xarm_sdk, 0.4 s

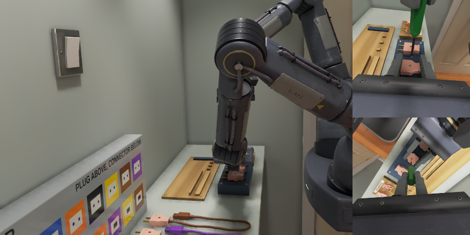R 377 -67 181, 0 0 -100, 73 69 0, 15. L 377 -60 74, 0 -92 -40, -100 0 0, 36. Base. Camera 269 1054 417, 25 -95 -18, -97 -25 -5
right.set_servo_cartesian([376.9, -67.4, 180.7, -180.0, 0.1, 133.3])
right.set_gripper_position(114)
left.set_servo_cartesian([376.7, -59.7, 73.7, 180.0, -66.7, -90.0])
left.set_gripper_position(278)
base.move(0.0, 0.0, 0.0)

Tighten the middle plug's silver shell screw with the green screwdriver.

right.set_servo_cartesian([377.1, -63.7, 176.9, -180.1, -0.2, 177.1])
right.set_gripper_position(0)
left.set_servo_cartesian([376.6, -59.7, 73.5, 180.0, -66.7, -90.0])
